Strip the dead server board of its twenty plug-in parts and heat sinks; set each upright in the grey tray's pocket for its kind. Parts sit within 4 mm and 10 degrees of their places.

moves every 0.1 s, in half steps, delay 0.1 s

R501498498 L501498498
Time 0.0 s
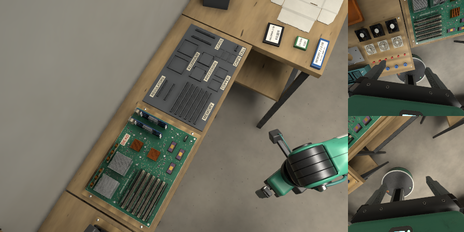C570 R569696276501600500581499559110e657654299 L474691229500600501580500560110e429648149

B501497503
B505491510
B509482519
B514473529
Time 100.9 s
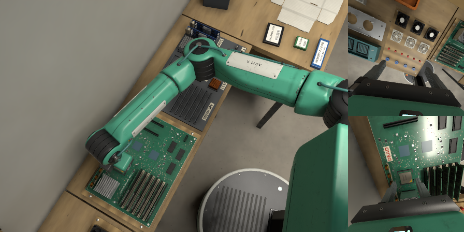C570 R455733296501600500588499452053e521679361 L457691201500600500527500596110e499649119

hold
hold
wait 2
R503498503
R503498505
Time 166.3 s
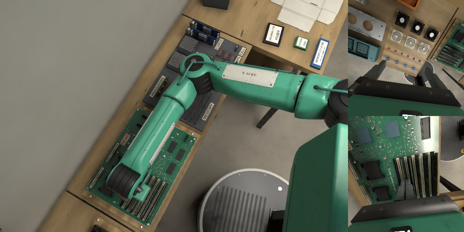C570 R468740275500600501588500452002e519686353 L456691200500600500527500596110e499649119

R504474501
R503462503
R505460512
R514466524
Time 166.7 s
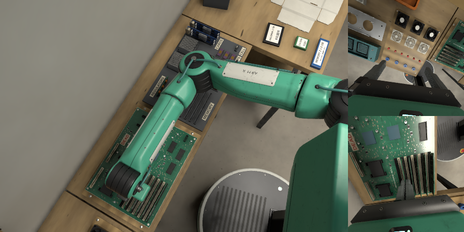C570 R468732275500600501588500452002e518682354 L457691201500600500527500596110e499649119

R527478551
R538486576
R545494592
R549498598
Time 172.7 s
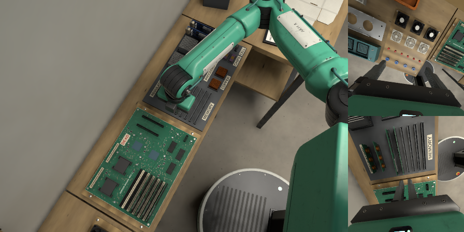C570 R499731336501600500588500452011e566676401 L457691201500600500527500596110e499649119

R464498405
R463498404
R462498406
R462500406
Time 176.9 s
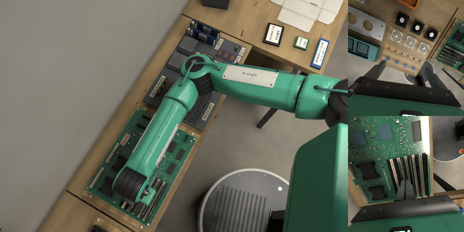C570 R472737273500600501588501452002e519686353 L457691201500600500527500596110e499649119

R507462511
R514468524
R527478551
R538486576
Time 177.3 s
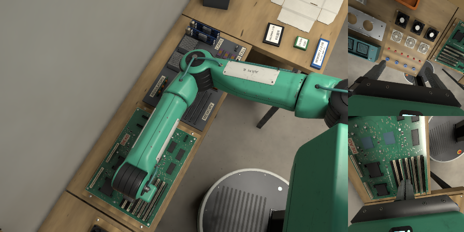C570 R473730275500600501588501452002e519683355 L457691200500600500527500596110e499649119

R547494591498500499500
R550498596
R549498598
R549498598
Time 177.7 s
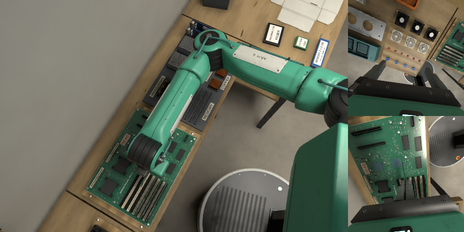C570 R482728294500600500588500452002e531682373 L457691201500600500527500596110e499649119

R548500595
R549500598
R549498598
R547498597
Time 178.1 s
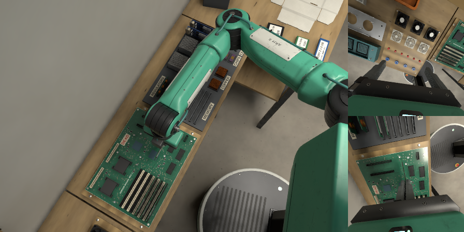C570 R494728318500600500588500452002e553679393 L457691201500600500527500596110e499649119

R549500598
R549500598
R548500595
R548504595
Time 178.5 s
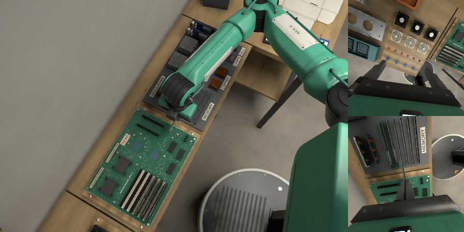C570 R505728339500600500588500452002e575674404 L457691201500600500527500596110e499649119

R543514586
R535522568
R522526542
R509524518
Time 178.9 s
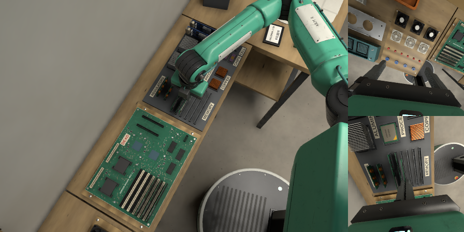C570 R513732356500600500588500452002e590670409 L457691201499600500527500596110e499649119

R503512505
hold
hold
R501498498
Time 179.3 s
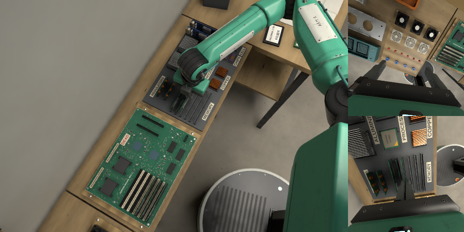C570 R514735358500600500588500452002e591670409 L457691201500600500527500596110e499649119

hold
hold
R501498498
R500498497
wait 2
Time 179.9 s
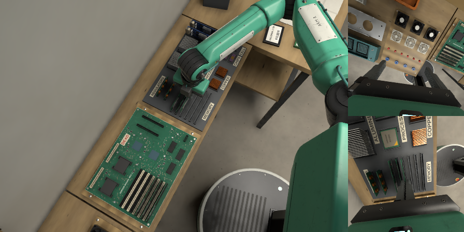C570 R513735357500600500588500452002e590671408 L457691201500600500527500596110e499649119

hold
R503508500503500500500
R504518498504500498500
R503522497505500497500
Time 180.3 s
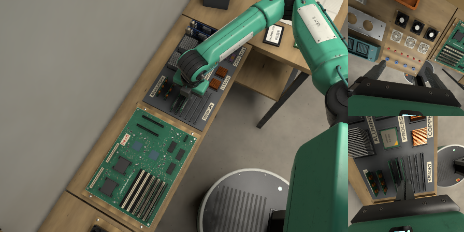C570 R514737357501600502588500452002e589672408 L457691201500600500527500596110e499649119

R500520500507500498500
R502516501504500498500
R503512500
R503506497
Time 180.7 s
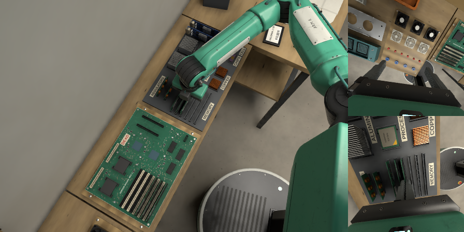C570 R514741357503600505588500452002e588673407 L457691201500600500527500596110e499649119

R501504496
R500504497
R501508498499500502500
R502510501495500503500
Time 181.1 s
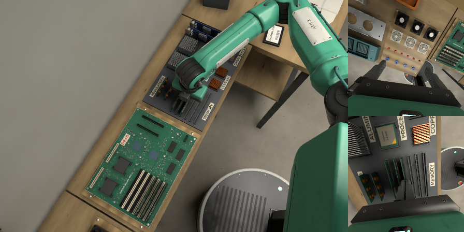C570 R513743357502600504588500452002e587674407 L457691201500600500527500596110e499649119

R502510501491500505500
hold
hold
hold
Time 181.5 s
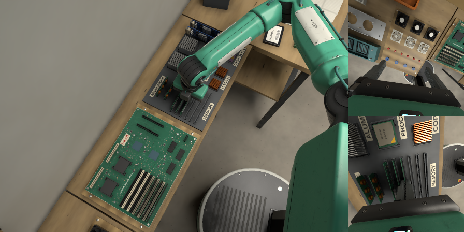C570 R513744357500600501588500452002e590674408 L457691201500600500527500596110e499649119

R502502501500500500510
R502502501500500500509
hold
R501498498
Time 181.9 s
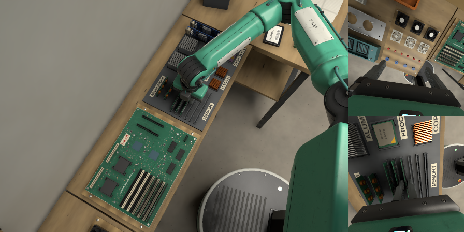C570 R513744357501600500588500452011e590674408 L457691201500600500527500596110e499649119

hold
hold
hold
R503480500
R501462498
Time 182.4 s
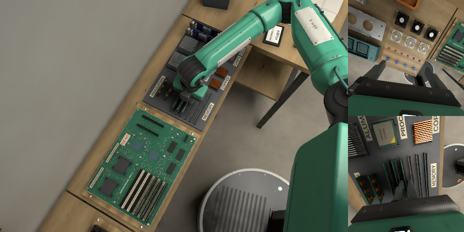C570 R513744357501600500588500452011e590673408 L457691201500600500527500596110e499649119

R496450483e485482503
R487444466e466490497
R475456440e441510487
R467474415e418526476
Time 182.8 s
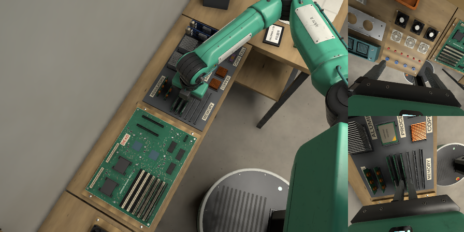C570 R512734354500600500588500452011e587671408 L457691201499600500527500596110e499649119

R462488406e405528467
R462496406
R461498403
R463498404
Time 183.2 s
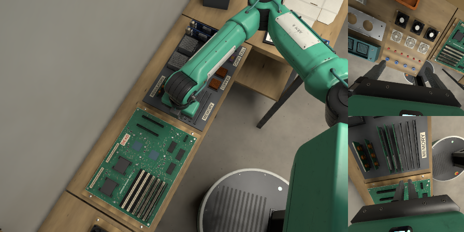C570 R502731331501600501588500452011e562678398 L457691201500600500527500596110e499649119

R463498407
R463498404
R461498403
R463498407
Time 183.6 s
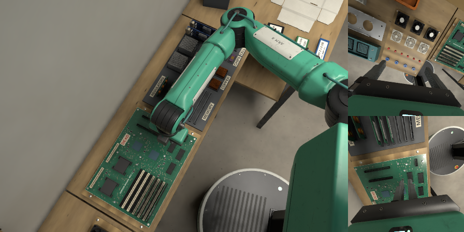C570 R493731310501600501588500452011e543683385 L457691201500600500527500596110e499649119

R462498406
R463498407
R463500407
R463500410
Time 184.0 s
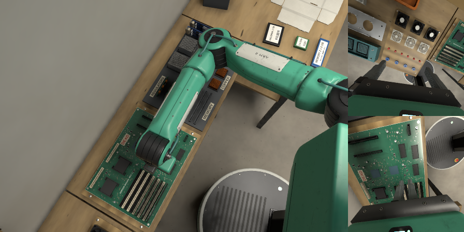C570 R484731289501600501588500452011e527685367 L457691201500600500527500596110e499649119

R467504418
R474508431
R485510456
R494510479
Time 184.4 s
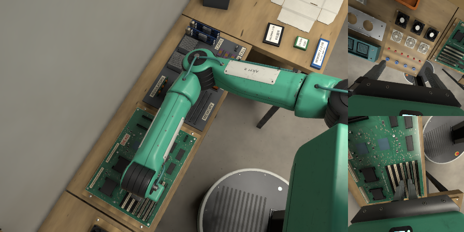C570 R478732273501600501588500452011e520686355 L457691200500600500527500596110e499649119

R498508493
hold
hold
hold
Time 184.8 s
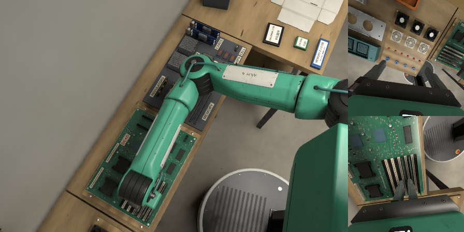C570 R476734270501600501588500452011e519687352 L457691201500600500527500596110e499649119

hold
hold
R505498504
hold
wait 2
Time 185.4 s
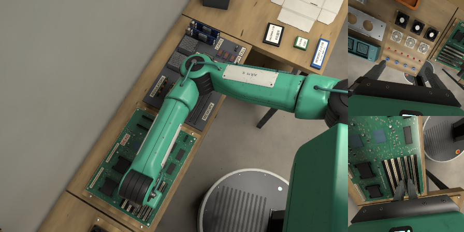C570 R477734270500600500588500452011e519687352 L457691201500600500527500596110e499649119

R502514501
R502528501
R502526501
R502516501
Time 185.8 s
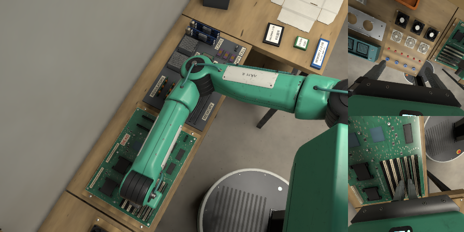C570 R477738270501600501588500452011e519688352 L457691201500600500527500596110e499649119

R503508500
hold
hold
R502498501499500502489
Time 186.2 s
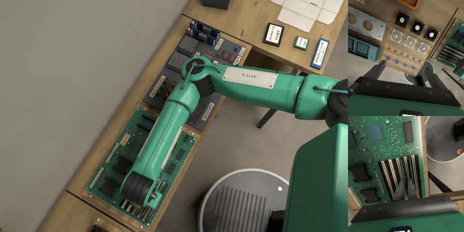C570 R477740270500600500588500452011e520689352 L457691201500600500527500596110e499649119

hold
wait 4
R503492503
R503486503
R503482503
